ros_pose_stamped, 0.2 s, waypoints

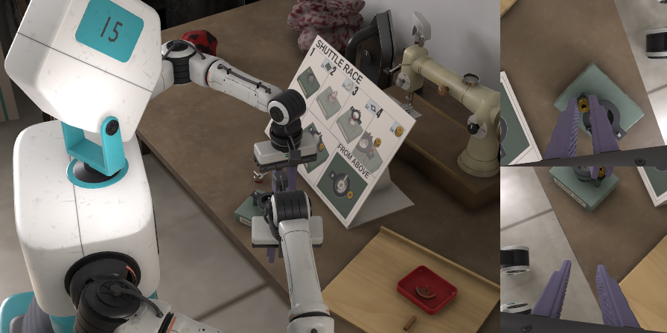R 404 10 111, 11 42 -90, 97 -26 0, 37. L 465 203 78, 0 0 -100, -100 -5 0, 16. Camera 71 -966 1189, 20 75 -63, 97 -26 0
right_pose: {position: {x: 0.4044, y: 0.0101, z: 0.1108}, orientation: {x: -0.773, y: -0.594, z: -0.176, w: 0.136}}
right_gripper: {position: 0.0373}
left_pose: {position: {x: 0.4652, y: 0.2030, z: 0.0784}, orientation: {x: -0.725, y: 0.689, z: 0.000, w: 0.002}}
left_gripper: {position: 0.0158}

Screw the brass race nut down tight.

left_pose: {position: {x: 0.4651, y: 0.2030, z: 0.0783}, orientation: {x: -0.573, y: 0.819, z: 0.000, w: 0.002}}
left_gripper: {position: 0.0000}
